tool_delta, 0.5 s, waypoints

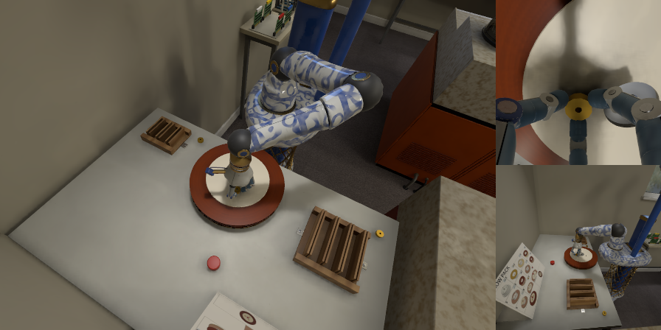R 23 725 391, 0 100 -1, 45 0 90, 23, tips 0 -20 146, 18 9 145, -17 10 146. Base. Camera 810, 7 82 56, 100 -8 0

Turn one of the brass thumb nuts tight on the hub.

R500500481500500498520t500490500i508506501m490505500 B500500500
